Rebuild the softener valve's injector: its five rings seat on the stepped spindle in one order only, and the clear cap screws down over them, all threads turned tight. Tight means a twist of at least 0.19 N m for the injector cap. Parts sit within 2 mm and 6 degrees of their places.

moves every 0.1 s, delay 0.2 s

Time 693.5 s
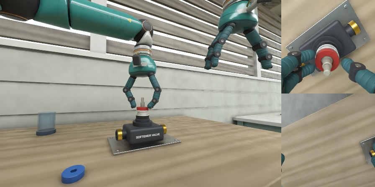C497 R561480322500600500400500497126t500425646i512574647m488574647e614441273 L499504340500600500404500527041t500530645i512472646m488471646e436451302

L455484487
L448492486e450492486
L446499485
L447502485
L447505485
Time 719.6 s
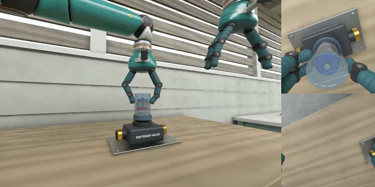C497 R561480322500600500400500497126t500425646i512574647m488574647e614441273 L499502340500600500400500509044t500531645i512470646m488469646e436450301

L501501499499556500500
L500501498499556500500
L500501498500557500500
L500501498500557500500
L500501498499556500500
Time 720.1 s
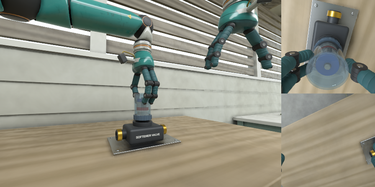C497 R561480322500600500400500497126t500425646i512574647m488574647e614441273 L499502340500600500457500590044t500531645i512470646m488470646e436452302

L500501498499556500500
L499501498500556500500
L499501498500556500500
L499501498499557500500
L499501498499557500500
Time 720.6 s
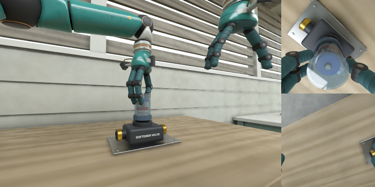C497 R561480322500600500400500497126t500425646i512574647m488574647e614441273 L499502340500600500555499583044t500532645i512471646m488470646e436455303

L499501498500556500500
L499501498500556500500
L499501499499557500500
L498501499499557500500
L498501499500556500500
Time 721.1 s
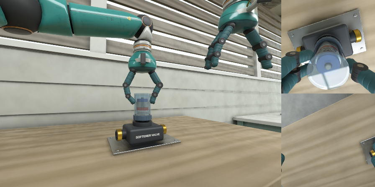C497 R561480322500600500400500497126t500425646i512574647m488574647e614441273 L499502340501600501600500495044t500532645i512471646m488470646e436458303

L498501499500556500500
L499501499500556500500
L499501499500556500500
L499501500500556500500
L499501500499556501500
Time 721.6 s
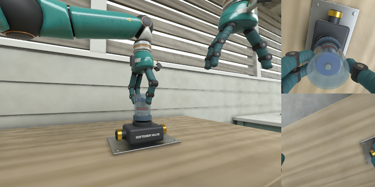C497 R561480322500600500400500497126t500425646i512574647m488574647e614441273 L499502340501600500546500411044t500532645i512471646m488470646e436460304

L499501500499556501500
L499501500500557500500
L499501500500553499500t500484496i500511498m500511497
L499500500500533500500t500495499i500504499m500504499
L499500500500512500500t500501500i500499500m500499500
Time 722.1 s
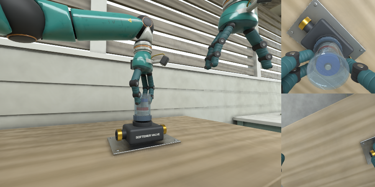C497 R561480322500600500400500497126t500425646i512574647m488574647e614441273 L499502340500600500447500415044t500532645i512471646m488470646e437462304

L500501500t500502500i500498500m500498500
Lt500503500i500497500m500497500
Lt500503500i500497500m500497500
L500500500t500503500
Lt500501500i500498500m500498500
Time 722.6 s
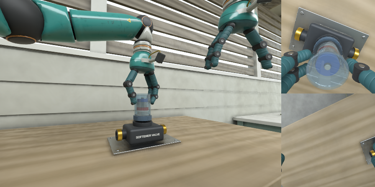C497 R561480322500600500400500497126t500425646i512574647m488574647e614441273 L499502340500600500425501434050t500534645i512468646m488467646e436463304

L500500500500496500500t500501500
L500500500500476500500
L500500500500454501500i500499500e501494499
L500499500500443501500
L500499500500441500500
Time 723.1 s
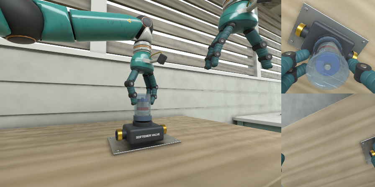C497 R561480322500600500400500497126t500425646i512574647m488574647e614441273 L499502340500600500442500418054t500537645i512465646m488465646e436462304

L499500500500441500500
L499500500500441500500
L500500500500441500500
L500500500501441500500
L500500500501441501500
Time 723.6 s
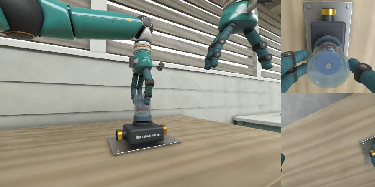C497 R561481322500600500400500497126t500425646i512574647m488574647e614441273 L499502340500600500545500411055t500537645i512465646m488465646e436460304

L499500499500441501500
L500500499500440500500
L500500500500440500500
L500500500500441500500
L500500500500441500500e499493499
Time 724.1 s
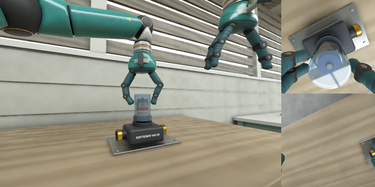C497 R561481322500600500400500497126t500425646i512574647m488574647e614441273 L499502340500600500600500500055t500537645i512465646m488465646e436459304

L500500500500441501500
L500500500500441501500
L501500499501441500500
L501500500501441500500
L500500500500440500500
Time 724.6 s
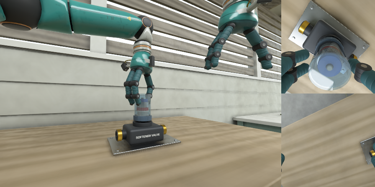C497 R561480322500600500400500497126t500425646i512574647m488574647e614441273 L499502340500600500547500588055t500537645i512465646m488465646e436456303

L500500500500440500500
L500500500500441500500
L500500501500441501500t500496500i500504500m500504500
L500500501500441501500t500495500m500505500e503490497
L501500500500445500500i500505500
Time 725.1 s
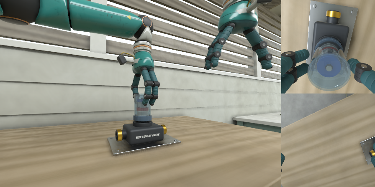C497 R561480322500600500400500497126t500425646i512574647m488574647e614441273 L499502340500600500443500582055t500537645i512465646m488465646e435453302

L500500500500465500500t500500501i500504500m500505500
L500500500500487500500t500501500i500504500m500499500
Lt500493498i500504499m500505499
Lt500484496i500508498m500510498
L499500500500504500500t500479494i500513497m500515496
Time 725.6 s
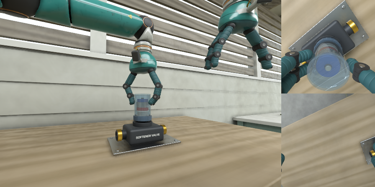C497 R561481322500600500400500497126t500425646i512574647m488574647e614441273 L499502340500600500405500531048t500535646i512470646m488468647e436450301

L500499500500524500500
L500499500500546500500t500480495i500515497m500516497
L500499499500557499500
L500500499499560499500
L500500499500560500500m500515496
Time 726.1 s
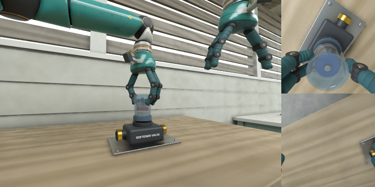C497 R561481322500600500400500497126t500425646i512574647m488574647e614441273 L499502340500600500428500570044t500532645i512471646m488470646e436451302

L500500499500559500500
L500500499500559500500
L500500498499560500500
L500500498500560500500
L500500498500560500500
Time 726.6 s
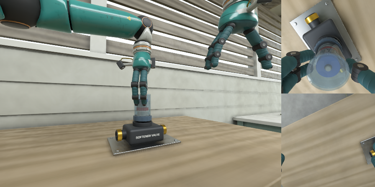C497 R561481322500600500400500497126t500425646i512574647m488574647e614441273 L499502340500600500529500596044t500532645i512471646m488471646e435455303

L500500498499560500500
L500500498499560500500
L499500498499560500500
L499500498500560500500
L499500498500559500500
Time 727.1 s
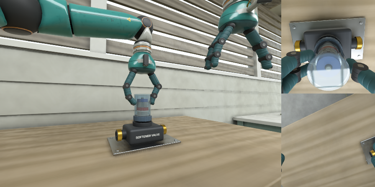C497 R561481322500600500400500497126t500425646i512574647m488574647e614441272 L499503340500600500598499518044t500533645i512472646m488471646e436458303

L499500498499559500500
L499500498499560501500
L499499498500560500500
L498500499500560500500
L498500499500560500500
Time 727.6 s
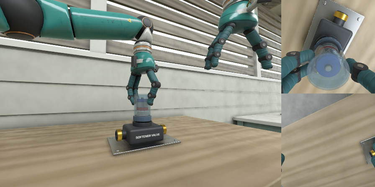C497 R561481322500600500400500497126t500425646i512574647m488574647e614441272 L499503340500600500561500420044t500532645i512471646m488471646e436460304

L498500499500559500500
L498500499499559500500
L499499500500559501500
L499499500500556501500t500485496i500511497m500512497
L499500500500535500500t500495499i500504499m500504499
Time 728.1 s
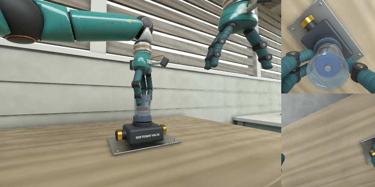C497 R561481322500600500400500497126t500425646i512574647m488574647e614441273 L499503340501600500457500410044t500532645i512471646m488470646e436462304

L499500500500513500500t500501500i500499500m500499500
Lt500502500i500498500m500498500
Lt500503500i500497500m500497500
Lt500504500i500497500m500497500
Lt500503500i500497500
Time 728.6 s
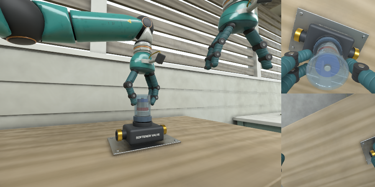C497 R561481322500600500400500497126t500425646i512574647m488574647e614441273 L499503340500600500424500436049t500534645i512468647m488467646e436463304

Li500497500m500498500
L500500500500496500500
L500500500500477500500
L500500500500457500500e499494499
L500500500500447500500
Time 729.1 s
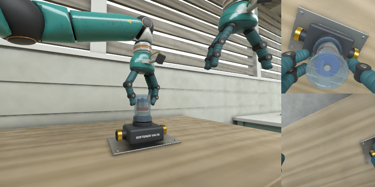C497 R561481322500600500400500497126t500425646i512574647m488574647e614441273 L499503340500600500428500431055t500537645i512465647m488465646e436463304

L499499500500444500500
L499499500500444500500
L500500500500444500500
L500500500500444501500
L500500500500444501500
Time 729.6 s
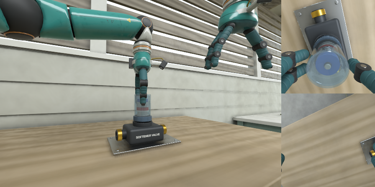C497 R561480322500600500400500497126t500425646i512574647m488574647e614441273 L499502340500600500517500402055t500537645i512464646m488465646e436461304

L500500500501444500500
L500500500501444500500
L500500499500444500500
L500500499500444500500
L500500500500444501500
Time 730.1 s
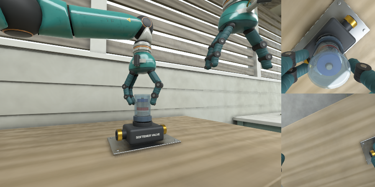C497 R561480322500600500400500497126t500425646i512574647m488574647e614441273 L499502340500600500594500465055t500537645i512464646m488465646e436459304

L500500500500444501500
L500500500500444500500
L500500500500444500500
L500500500500444500500
L501500500501445501500
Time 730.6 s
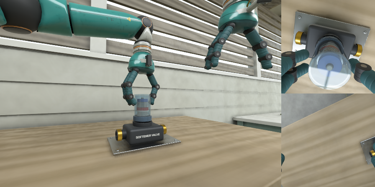C497 R561480322500600500400500497126t500425646i512574647m488574647e614441273 L499503340500600500578500563055t500537645i512464647m488465646e436458303

L501500500500445501500e501492497
L501500500500444500500t500496500i500504500m500504500
L500499500500444500500t500495500i500505500m500505500
L500500500500448500500t500495500i500505500
L499500500500467500500t500501500i500505500m500505500
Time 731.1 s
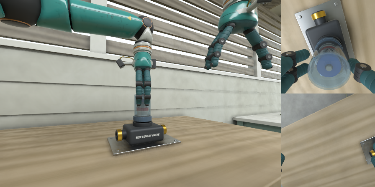C497 R561480322500600500400500497126t500425646i512574647m488574647e614441273 L499503340500600500486500599052t500536645i512466647m488466646e436454303

L500500499500487500500t500498500i500501500m500501500
Lt500490498i500505499m500506499
L500500500t500482495i500511497m500511497
L500500500500505500500t500479494i500514496m500514496
L500500500500524500500i500513497
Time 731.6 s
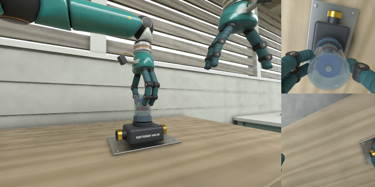C497 R561480322500600500400500497126t500425646i512574647m488574647e614441273 L499503340500600500449500586046t500534645i512471646m488470646e436453302

L500499499500544500500t500480495i500514497m500516497
L500499499500554500500
L500500499500556500500
L500500499500556500500
L500500499500556500500
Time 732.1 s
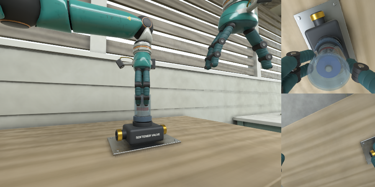C497 R561480322500600500400500497126t500425646i512574647m488574647e614441273 L499503340500600500510500599045t500533645i512472646m488471646e436455303

L500500499499557500500
L500500499499557500500
L500500498500556500500
L500500498500557499500
L500500498499557500500
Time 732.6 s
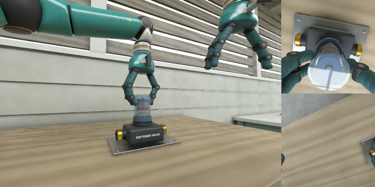C497 R561481322500600500400500497126t500425646i512574647m488574647e614441273 L499503340500600500591500542045t500533645i512472646m488471647e436458303

L500500498499556500500
L499500498500556500500
L499500498500557500500
L499499498499557500500
L499500498499556500500
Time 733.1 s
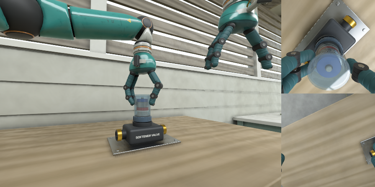C497 R561481322500600500400500497126t500425646i512574647m488574647e614441272 L499503340500600501582500443045t500533645i512472646m488471647e436460304

L498500498499556500500
L498500499499557500500
L498500499499556500500
L498500499499556500500
L498500499499556500500
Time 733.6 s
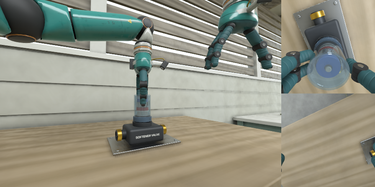C497 R561481322500600500400500497126t500425646i512574647m488574647e614441273 L499503340500600500492500400044t500532645i512471646m488470647e436462304

L498500500499553500500t500485496i500511497m500512497
L498500500500533500500t500495499i500504499m500504499
L498499500500512500500t500501500i500499500m500499500
Lt500502500i500498500m500498500
L499500501t500503500i500498500m500498500
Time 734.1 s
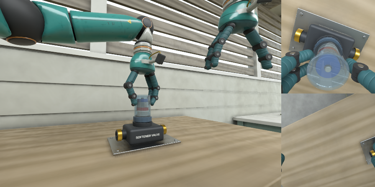C497 R561480322500600500400500497126t500425646i512574647m488574647e614441273 L499503340500600501422501437046t500533645i512470646m488469647e436463305

Lt500504500i500497500m500497500
hold
Lt500501500
L500500500500496500500i500498500m500498500
L500500500500477500500
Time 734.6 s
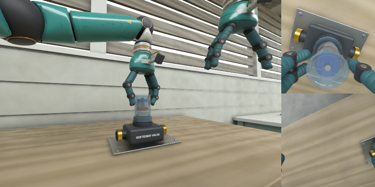C497 R561480322500600500400500497126t500425646i512574647m488574647e614441273 L499503340500600500422500437054t500537645i512466647m488465647e436463304

L500500500500455500500m500499500e499494499
L500500500500445500500i500499500
L499499500500443501500
L499500499500442501500
L500500499500442500500
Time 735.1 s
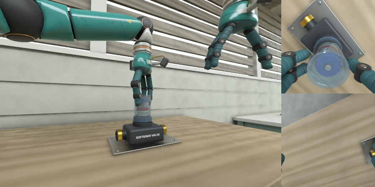C497 R561480322500600500400500497126t500425646i512574647m488574647e614441273 L499503340500600500476500403055t500537645i512465646m488464647e436461304

L500500500501443500500
L500500500501443500500
L500500500500442500500
L499500500500442500500
L500500500500443501500
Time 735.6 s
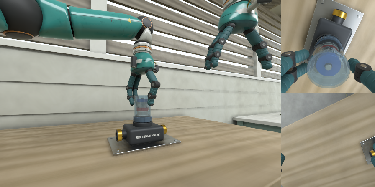C497 R561481322500600500400500497126t500425646i512574647m488574647e614441273 L499503340500600500573500432055t500537645i512464646m488464647e436460304

L500500499500443501500
L500500499500443500500
L500500500501442500500
L500500500501442500500
L500500500500443500500i500504500m500504500
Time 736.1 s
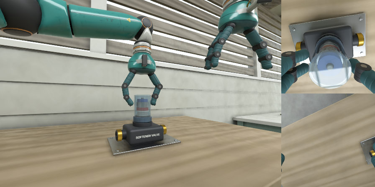C497 R561481322500600500400500497126t500425646i512574647m488574647e614441273 L499503340500600500595500530056t500537645i512464646m488464647e435459304

L500500500500443500500i500505500m500505500e500493499
L501500500500446501500i500505500m500505500
L500499500500466500500i500505500m500505500
L500500500500487500500t500497500i500501500m500502500
L500500500500498500500t500490499i500506499m500506499
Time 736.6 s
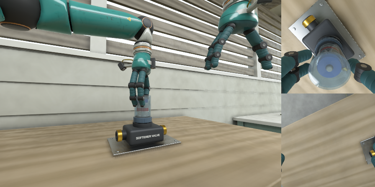C497 R561481322500600500400500497126t500425646i512574647m488574647e614441272 L499503340500600500526500597051t500537645i512469647m488469647e436456303

Lt500483497i500511498m500511497
Lt500479495i500515497m500515496
Li500514496m500515496
L500500498t500479494i500515496m500516496
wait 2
L500500498499523500500
L500500498499547500500
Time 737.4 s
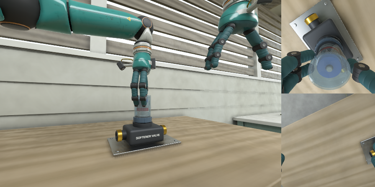C497 R561481322500600500400500497126t500425646i512574647m488574647e614441272 L499503340500600501522499598045t500534645i512472646m488472646e435456303

L500500498499557500500
L500500498500558500500
L500500498500559500500
L500500498499559500500
L500500498499559500500
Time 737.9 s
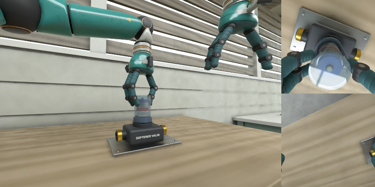C497 R561481322500600500400500497126t500425646i512574647m488574647e614441272 L499503340500600500582500557044t500534645i512473646m488472646e435458303

L500500497499558500500
L500500497499558500500
L500500497499559500500
L499500497499559500500
L499500497499556500500
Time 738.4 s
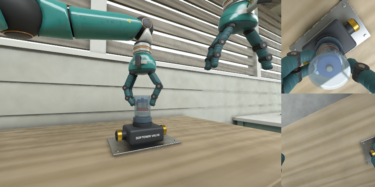C497 R561481322500600500400500497126t500425646i512574647m488574647e614441272 L499503340500600500590500456044t500534645i512472646m488472646e436460304

L499500497499544500500
L499500497500531500500
L498500497500524500500
L498500498499522500500
L498500498499522500500
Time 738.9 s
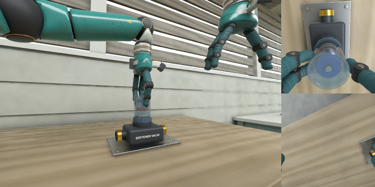C497 R561481322500600500400500497126t500425646i512574647m488574647e614441272 L499503340500600501525501403044t500533645i512471646m488471647e436462304

L498500498499522500500
L498500498499522500500
L498500498499522500500
L498500498499523500500
L499500498499522501500i500518495m500518495
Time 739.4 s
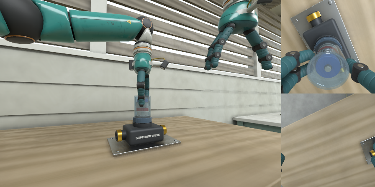C497 R561481322500600500400500497126t500425646i512574647m488574647e614441272 L499503340500600501486501401044t500532645i512471646m488471647e436462304

L499500498499517501500
L499500498500512500500
L499500498500510500500
L500500499500498500500
hold
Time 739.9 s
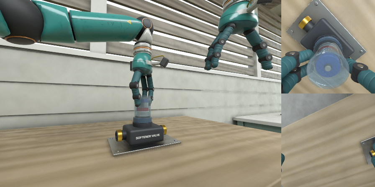C497 R561481322500600500400500497126t500425646i512574647m488574647e614441272 L499503340500600501457501410044t500532645i512470646m488471646e436463304

hold
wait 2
Lt500488498i500512498m500511498
Lt500497500i500503500m500503500
Lt500501500i500499500m500499500
Lt500502500i500498500m500498500
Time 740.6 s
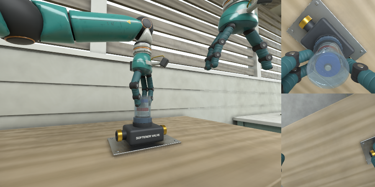C497 R561481322500600500400500497126t500425646i512574647m488574647e614441272 L499503340500600501459501409045t500532645i512469647m488471647e436463304

Lt500503500i500497500m500497500
Lt500503500i500497500m500497500
L500500500t500502500
hold
L500495501t500504500i500495500m500494500
L500481501t500508500i500492500m500491500e502480496
Re500500500 L498466499e503469493
